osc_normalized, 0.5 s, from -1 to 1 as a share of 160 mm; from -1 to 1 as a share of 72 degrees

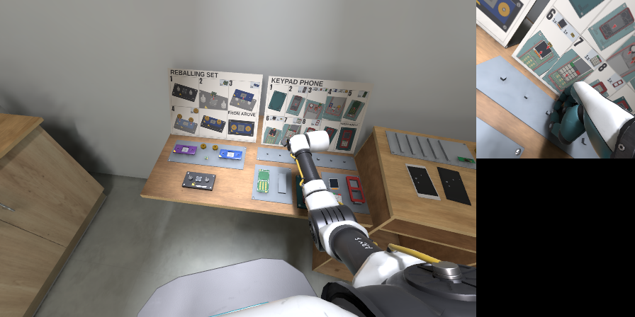R 584 -389 3, 0 0 -100, 97 -24 0, 0, tips 18 35 107, 19 55 108, 7 43 69, -10 41 61, -21 40 55. Base. Camera 67 -20 701, 61 -12 -78, -20 -98 0

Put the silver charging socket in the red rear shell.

[-0.325, 0.037, 0.167, 0.000, -0.004, -0.339, 1.00, 0.000, 0.000, 0.000, 0.000, 0.000, 0.000, 0.000, 0.000, 0.000, 0.000, 0.000, 0.000, 0.000, 0.000, 0.000, 0.000, 0.000, 0.000]
